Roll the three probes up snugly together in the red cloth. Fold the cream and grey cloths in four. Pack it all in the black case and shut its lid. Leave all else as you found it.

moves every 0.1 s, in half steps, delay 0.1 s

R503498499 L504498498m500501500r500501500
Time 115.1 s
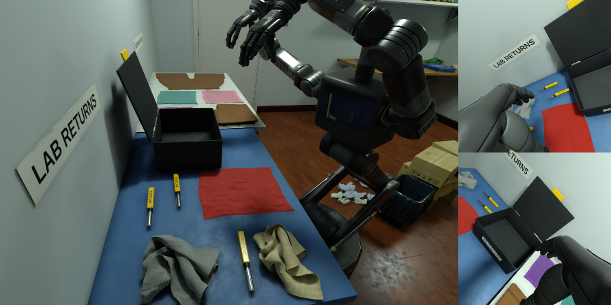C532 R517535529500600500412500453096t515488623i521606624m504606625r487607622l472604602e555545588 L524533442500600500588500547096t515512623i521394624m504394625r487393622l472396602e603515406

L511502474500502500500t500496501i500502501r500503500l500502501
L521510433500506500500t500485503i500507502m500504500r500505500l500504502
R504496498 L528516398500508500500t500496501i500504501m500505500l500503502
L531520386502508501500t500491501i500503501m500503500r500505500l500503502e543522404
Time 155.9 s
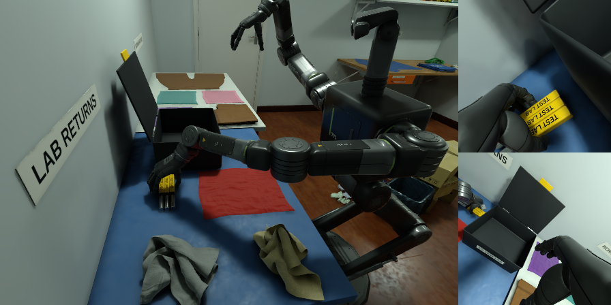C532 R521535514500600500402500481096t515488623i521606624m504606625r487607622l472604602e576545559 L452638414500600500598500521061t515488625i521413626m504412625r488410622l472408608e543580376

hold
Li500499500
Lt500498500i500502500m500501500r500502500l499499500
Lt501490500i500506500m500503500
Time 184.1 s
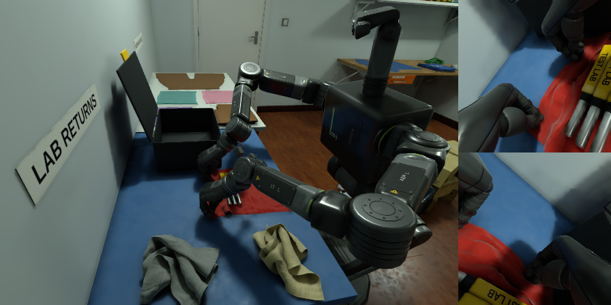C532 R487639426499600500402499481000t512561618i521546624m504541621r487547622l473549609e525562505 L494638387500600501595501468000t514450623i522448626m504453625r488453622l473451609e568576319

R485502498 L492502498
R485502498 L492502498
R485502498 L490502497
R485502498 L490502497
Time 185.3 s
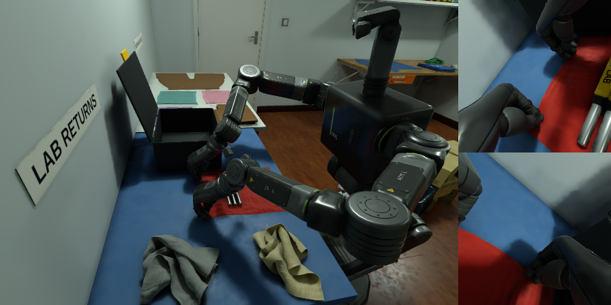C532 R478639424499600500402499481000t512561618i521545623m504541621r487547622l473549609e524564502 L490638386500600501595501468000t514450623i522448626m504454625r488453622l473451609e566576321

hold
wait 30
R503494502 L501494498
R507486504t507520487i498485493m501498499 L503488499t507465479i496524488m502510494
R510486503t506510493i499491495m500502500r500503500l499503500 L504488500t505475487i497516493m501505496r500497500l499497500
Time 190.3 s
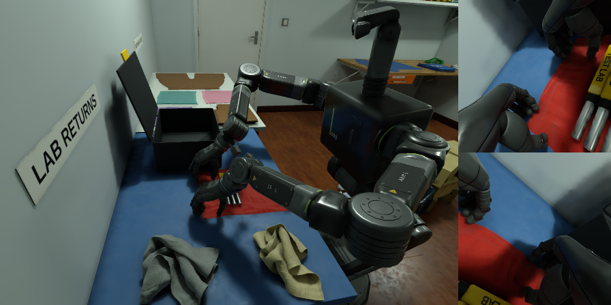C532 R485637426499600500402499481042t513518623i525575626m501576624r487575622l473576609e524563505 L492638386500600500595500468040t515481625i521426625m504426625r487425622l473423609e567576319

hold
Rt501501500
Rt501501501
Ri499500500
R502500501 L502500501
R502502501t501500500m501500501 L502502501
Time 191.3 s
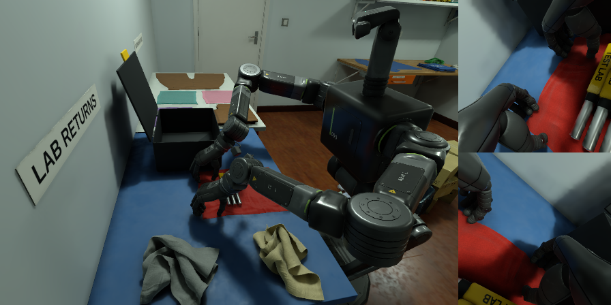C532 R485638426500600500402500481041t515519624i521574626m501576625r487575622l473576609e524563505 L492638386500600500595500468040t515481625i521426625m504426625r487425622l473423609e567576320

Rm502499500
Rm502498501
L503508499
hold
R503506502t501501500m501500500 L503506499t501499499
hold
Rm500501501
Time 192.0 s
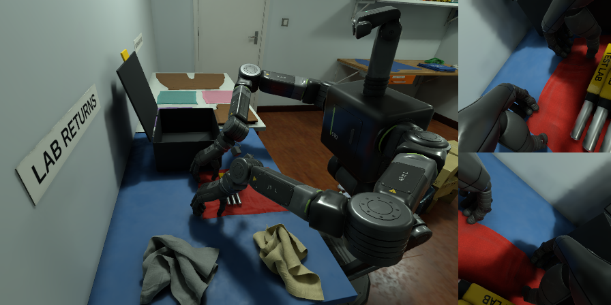C532 R485638426500600500402500481040t515519624i521574625m505573625r487575622l473576609e524564504 L492638386500600500595500468040t515481624i521426625m504426625r487425622l473423609e567576320

Rt501502501 Lm500499501
Rm499502501 Lt500500501
Rm499502500
Rt502501500 Li501499501
Lm500498500
R502506501m500501500 Lt500501500
Rt502502500i500498500m500499500r500499500l500499500 Lt500499500i500501500m500501500r500503500l500502500
Lr500501500l500501500
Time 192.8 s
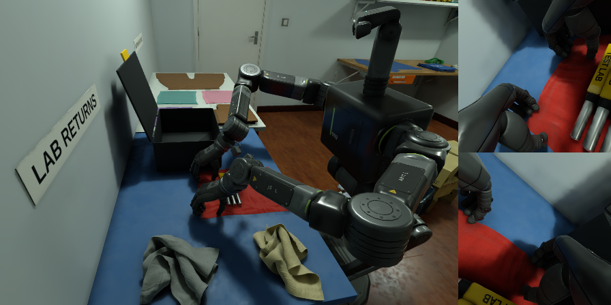C532 R485638426500600500402500481040t515520625i521574626m504574625r487574622l473576609e524564505 L492638386499600500595501468039t515480624i521426626m504426625r487427622l472424609e567576320

Rt501503500i500497500m500498500r500497500 Lt500498500i500502500m500503500r500502500l500502500
Rt500506499m500499500r500494500l500495500 Lt500495499i500503499m500501499r500505500l500506500
Rt501513498i500494499m500498500l500494500 Lt501488498i500507499m500502499
Rt501519496i500491498m500496499r500496500 Lt501483496i499510498m500503499r500504500
Ri500491498m500495499r500497500l500497500 Lt501485497m500504500
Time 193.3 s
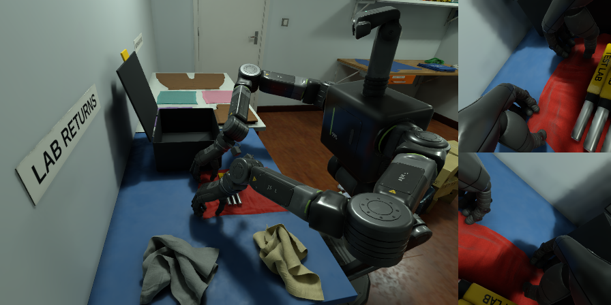C532 R485638426500600500402500481028t516528624i521570625m504572625r487569622l473571609e524564505 L492638386500600500595500468029t516473623i521431625m504428624r487432622l472430609e567576320

Rt500507498r500497500l500497500 Lt500491498i500507499m500504500r500503500l500503500
R503504502t500499500i500499500r500496500l500496500 Lt500498500i500504500r500504500l500504500
R503504502t500496502i500501501m500499501 L505506499t500503501i500501500r500504500l500504500
R503506502t500494502i500502501l500498500 Lt499505502i500500501m500501501r500503500l500503500
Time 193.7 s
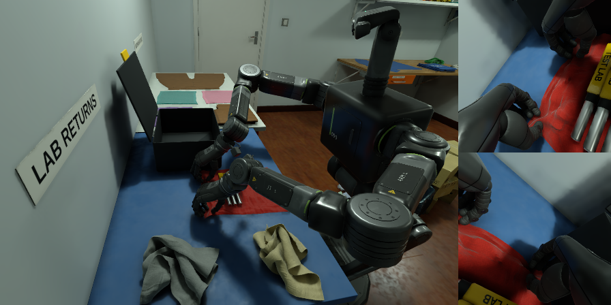C532 R485639426500600500402500481013t516537621i521563624m504568624r487565622l473567609e524564505 L492639386499600500595501468012t516462621i521438624m504433624r487435622l472433609e567576320

Rt499495502r500499500 Lt499506502i500499501r500502500l500502500
Rr500498500l500498500 L503508499r500502500l500502500
Rt500496501i500502501 Lt500503501r500502500l500502500
hold
Rt500495501i500502501r500501500l500502500 Lt500503501i500498501r500499500l500499500
Rt499494501i500504501m500501501r500505500l500505500 Lt500505501i500495501m500498501r500494500l500494500
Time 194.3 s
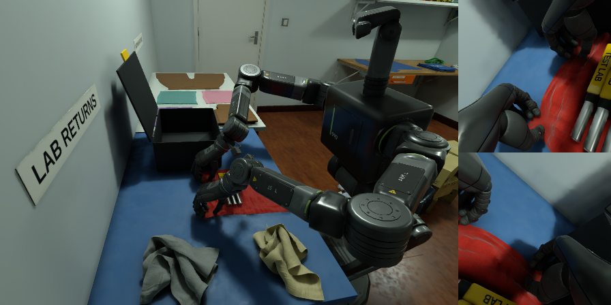C532 R485638426499600500402500481018t516532623i521564624m504567625r487562622l472564609e524564504 L492638386499600500595501468017t515468623i521438624m504434625r487439622l472437609e567576320

Rt499493501i500505501m500502501r500507500l500507500 Lt500507501i500494501m500497501r500492500l500492500
Rt500493501 L504508498t500507501i500493501
Rt500493501i500505501 Lt500507501i500494501
Rt500494501i500505501m500502501 L503508499t500506501i501494501m500497501
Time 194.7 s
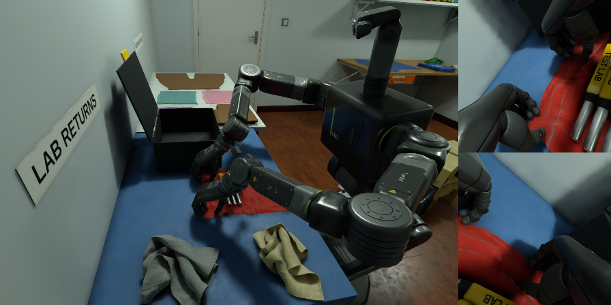C532 R485638426499600500402500481024t515528624i521566625m504567625r487569622l472571609e524564504 L492638386499600500595501468024t515472624i521434625m504433625r487431622l472430609e567576320

R502506504t500494502m500503501 Lt500506501
Rt500497501i500502500m500501500r500498500l500498500 L503506499t500504501m500499501r500501500l500501500
Rt500498501m500499500r500499500l500499500
Lt500497500i500501500m500501500r500505500l500505500
R503506502t499499500r500499500l500498500 Lt501490498i499505499m500502499r500505500l500505500
Rt500506499i500497500m500499499r500496500l500495500 Lt501485496i499508498m500504498
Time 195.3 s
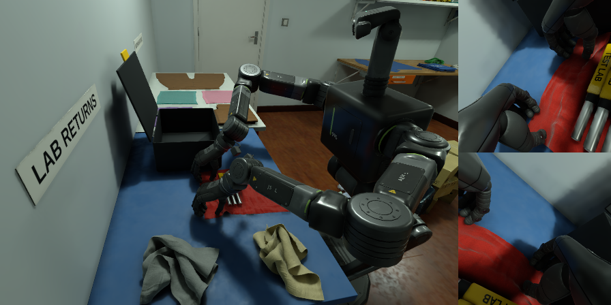C532 R485638426500600500402500481026t516527624i521568625m504568625r487568622l472570609e524564505 L492638386500600500595500468028t515474625i521431625m504432625r487434622l472432609e567576320

Rt500510498i500495499m500498499 Lt501489497i500506499m500503499r500502500l501502500
Rt501513497i500494499m500497499 Lm500502500r500502500l501502500
Rt501513496i500493498m500496499r500498500 Lt500497499i500503499m500502500
Rt501507498i500495499r500498500l500498500 L504506500t500499500i500502500r500502500l500502500
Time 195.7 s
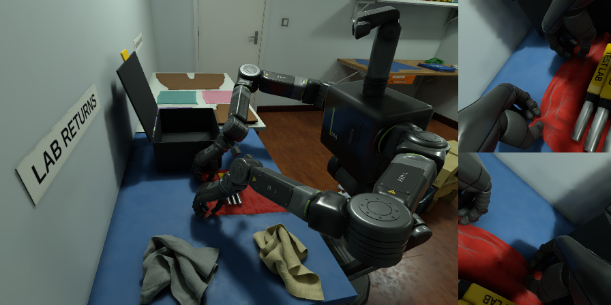C532 R485638426500600500402500481011t516538622i521563624m504565624r487564622l472565609e524564505 L492638386499600500595500468010t516462621i521437624m504436624r487438622l473436609e567576320

R503504502t500500501i500499500m500498500r500497500 Lt500502501i500501500
R503504502t499495502i500502501m500500501l500498500 Lt499504502i500499501m500500501
R503506502t499494502r500498500l500498500 L504508498t499505502r500501500l500501500
Rt499495502m500500501r500498500
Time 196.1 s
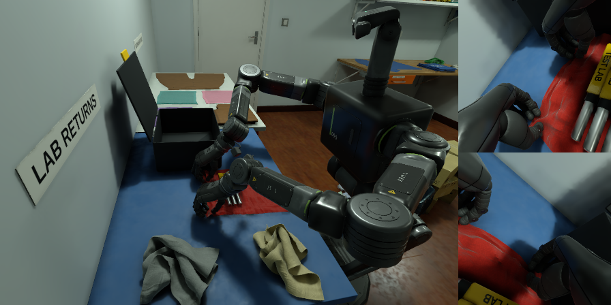C532 R485639426500600500402500481007t516539622i521560623m504563624r487561622l472563609e524564505 L492638386499600500595501468011t516464622i521438624m504437624r488439622l473437609e567576320

Rt500495502i500503502 Lt500503501r500502500l500502500
R501508503
Rt500494501m500501500r500501500l500501500 Lt500503501i500498501r500499500l500499500
Rt500494501m500501500r500503500l500503500 Lt500504501r500495500l500495500
R503508502t499493502r500504500l500504500 Lt500505501
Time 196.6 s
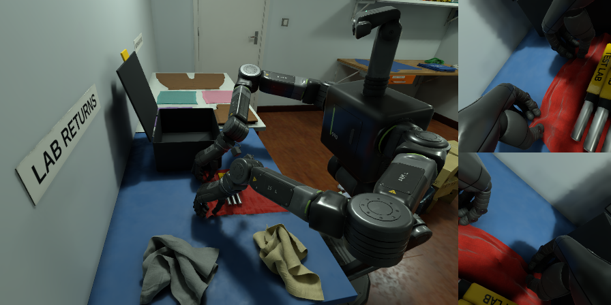C532 R485638426500600500402500481010t516536623i521560624m504563625r487560622l472562609e524564505 L492638386499600500595501468013t515466623i521438624m504437625r488440622l473438609e567577320

Rm500500501 Lt499506501i500498501m500499501
Rt499493502 Li500497501
Ri500504501 Lt499505502
Rt499492501i500504501 Lt500505502i500497502
Rt500491501i500504501 Li500497502
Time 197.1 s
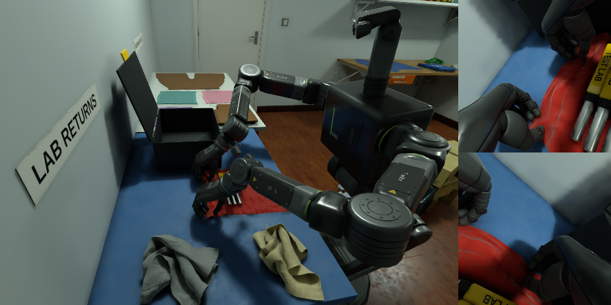C532 R485638426500600500402500481013t515534624i521562625m504563625r487563622l472566609e524564505 L492638386499600500595501468016t515468624i521438625m504437625r487436622l472434609e567576320

Ri500504501 Li500497501m499499501
Rt500493501 Lt500505501
Ri500504501 Lm500501500
Rt500495502
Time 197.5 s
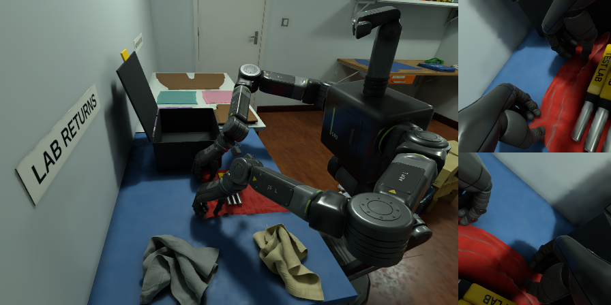C532 R485638426500600500402500481018t515530624i521563625m504563625r487563622l472566609e524564505 L492638386499600500595501468018t515470625i521437626m504436626r487436622l472434609e567576320

Rt500502500i500499500m500499500r500495500l501495500 Li500497500
Rt501509498i500495499m500497499l501494500
Rt501513496i500493498m500496498r500495500 Lm500500499
Rt501509498m500497499l500497500
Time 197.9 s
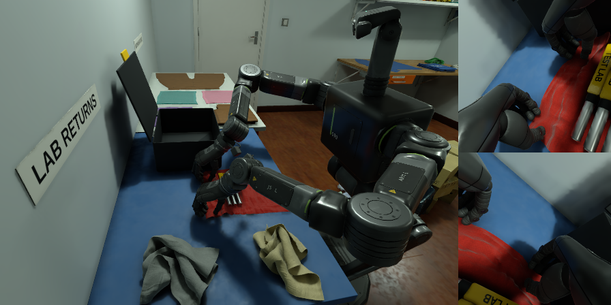C532 R485638426500600500402500481012t515534623i521561625m504562625r487559622l473561610e524564505 L492638386499600500595501468019t515470625i521435625m504437626r487436622l472434609e567576320

Rt500502500i500499500m500499500
R503506502t500497501r500499500 Lt499504500m500499500
Rt500496501r500499500l500499500 Lt500501500i500502500m500501500r500501500l500501500
Rt500496501i500502501r500501500l500501500 L505510499t500494498i500503499r500505500l500505500
Rt499495502i500504501m500502501r500504500l500504500 L505508499t501487497i500506499m500502500
Rt499494502i500505502r500505500l500506500 Lt502482495i500508498m500503499
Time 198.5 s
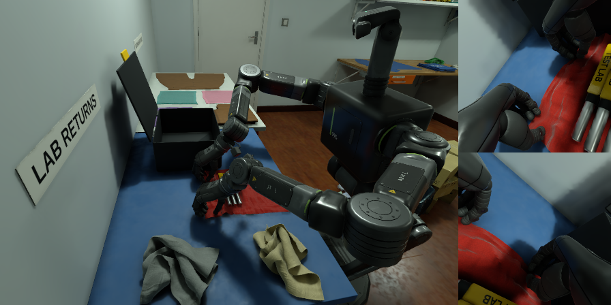C532 R485639426500600500402500481006t516538622i521557624m504560624r487557622l473559610e524564505 L492638386499600500595501468018t515469624i521436625m504438625r487438622l472436610e567576320

Rt499495502r500502500l500502500
Rt499494502m500501501r500501500l500501500 Lt501492497i500506498m500503499r500502500l500501500
Rt500496502i500502501m500499501r500499500l500499500 Ll500502500
R502506504t500503500i500499500m500499500r500495500l500495500
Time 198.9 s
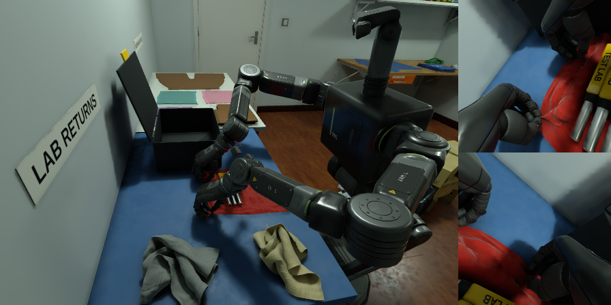C532 R485638426500600500402500481009t515536624i521559625m504561625r487561622l472563610e524564505 L492639387499600500595501468000t517455621i521441624m504441624r487442622l472440609e567577320

Rt501510497i500495499m500497499 L503508499m500501500
Rt501510496i500494498m500497498r500495500l500495500 Lt500495498r500501500
Rt501506498i500496499m500498499
Rt500501500m500499500 Li499505499
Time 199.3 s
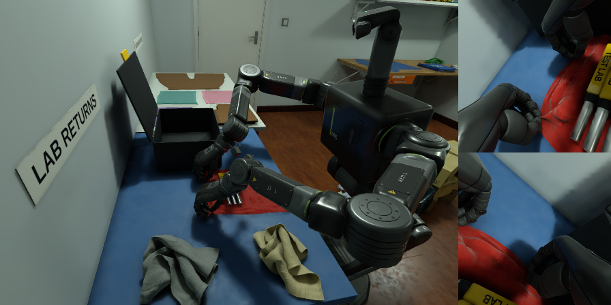C532 R485638426500600500402500481000t516543621i521555624m504558624r487556622l472558610e524564505 L492639387499600500595501468000t517455620i521441624m504442624r487443622l472441609e567577320

R503506502t500504499i499498499m500499500
Rt500504499 L504508498i499506499m500501500
Rt500501500i500499500r500499500l500499500 Lt500494498l500501500
R502506504t500497501i500500501m500500501 Lr500501500
Rt500498501 Lt500493498i500506498m500501500l500501500
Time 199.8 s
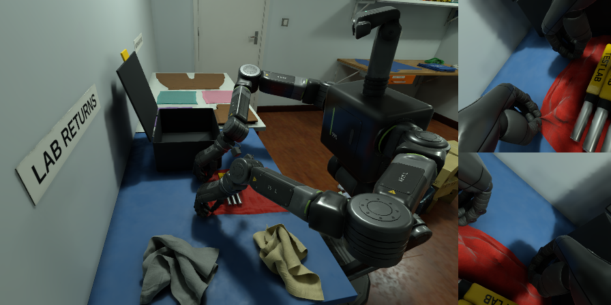C532 R485639426500600500402500481000t515545621i521555623m504557624r487554622l472556610e524564505 L492638387499600500595501468000t516455621i521442624m504443624r488443622l472441609e567577320

R502508504t501503499i500498500m500499500 Li500507498r500501500l500501500
Rt501506498i500497499m500498499r500499500l500499500 L504508498m500501500
Rt501508497i500495498m500497499 Lt500493497m500501500r500501500l500501500
Rt501508497
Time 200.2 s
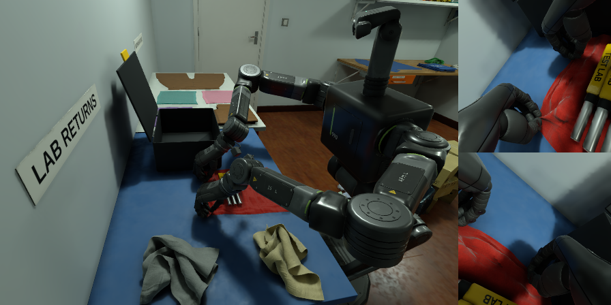C532 R485639426499600500402499481000t515545622i521554624m504556624r487554622l472556610e524564505 L492638387499600500595501468000t517455621i521441625m504444624r488444622l472443609e567577320

Rt502508497 Lt500492497m500501500
R503506502 L504506498
Ri499494498r500499500l500499500 Ll500501500
Li500508498r500501500
Lm500501500
Rm500499500 L503508499
Rt502508497 L503508499t500492497i499509497r500501500
Ll500501500
Rm500499499
R505504503 L504506498t501491497m500501500
R505500503 L505500499
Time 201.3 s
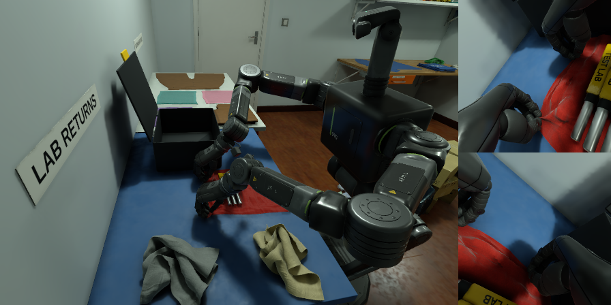C532 R485639426500600500402500481000t514546621i521554624m504554624r487552622l472554610e524564505 L492638387499600500595501468000t516454622i521441625m504445624r488447622l472445609e567577320

R505494503 L505496499
R505490503 L506492501m500501499r500501500
R506486501 L506488501t501491496i499511496l500501500
R506484501 L505484503
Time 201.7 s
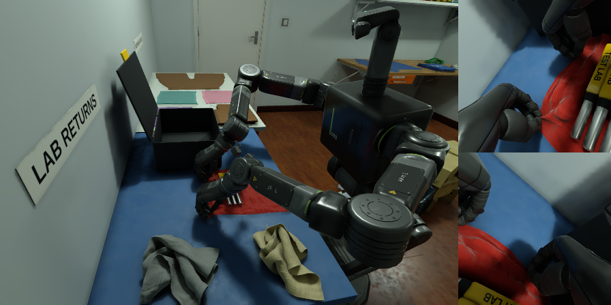C532 R485638426500600500402500481000t514547621i521555624m504554623r487552622l472554610e524564505 L493638386500600500595500468000t516454622i521441625m504446624r488447622l472445609e567576319

R506482501 L506484501i499511497
R506484501 L503484502
R504488500t501496503i500498501m500498502r500495500l501495500 L503488502
Lm500501500
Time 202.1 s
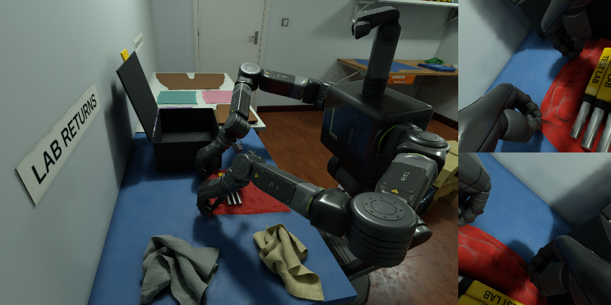C532 R486635426500600500402500481000t514547621i521555624m504554623r487552622l472554610e525562506 L493635387500600500595500468000t516454622i521441626m504447623r488448622l472446609e567575319

Rt501498502i500496500m500497501
R502498501t501500500i500498499m500499499r500503499l500503499 L502498501
Rt501503499i500497499m500499499 Lr500501500
Ri500497499 Lt501490496
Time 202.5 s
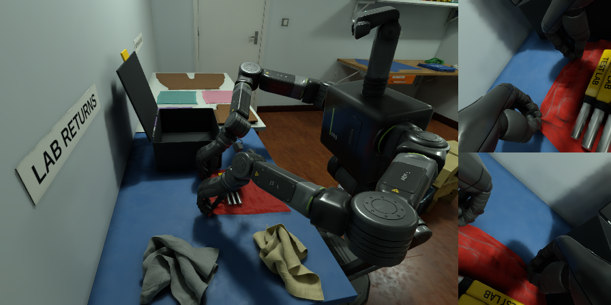C532 R486634426500600500402500481000t514543624i521553626m504552625r487548622l473550609e525562506 L493634387500600500595500468000t516454622i521441626m504447623r488448622l472446609e567575319

Rt501503499m500499500 L503496502
R503496499
L503494502
R503494499 L506494501
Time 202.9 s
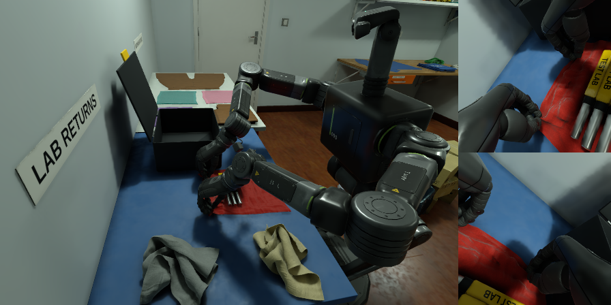C532 R486634426500600500402500482000t514544624i521553626m504552625r487551621l472553609e525562506 L494634387500600500595500468000t516454622i521441626m504447623r488449622l472446609e567574319

R507488500 L510488503
R513480501 L512480503
R517474503 L514474504
R519472504 L518472506
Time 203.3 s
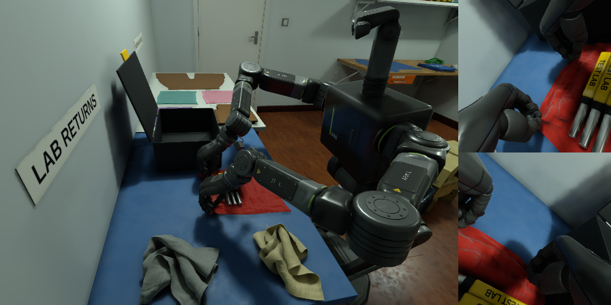C532 R487632426500600500402500481000t514544624i521553626m504552625r487551621l472553609e525561506 L495632387500600500595500468000t516454622i521441626m504447623r488449622l472446609e568574319

R521474503 L521474508
R526480504 L525478508
R529482506 L528484507
R529482506 L531484507
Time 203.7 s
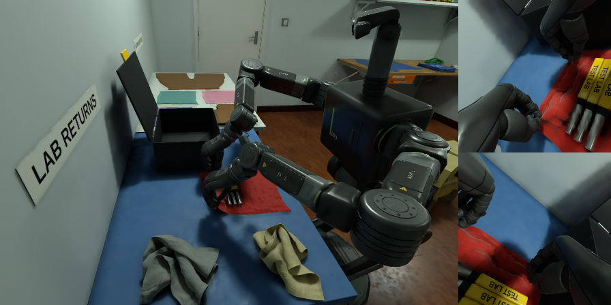C532 R491628427500600500402500482000t514544624i521553626m504552625r487551621l472553609e526558508 L498628388500600500595500468000t516454622i521441626m504447623r488449622l472446609e569572317

R529488506 L531488507
R530496504e502494501 L530494508
R530502504e502492501 L528500507
R529502506 L528502507
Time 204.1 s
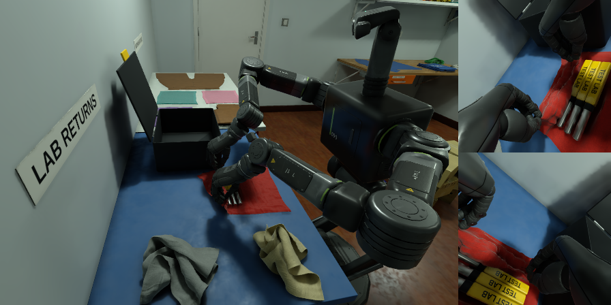C532 R497626428500600500402500481000t514544624i521553626m504552625r487551621l472553609e526557509 L504626390500600500595500468000t516454622i521441626m504447623r488449622l472446609e571571316

R521500503 L520500505
hold
hold
hold
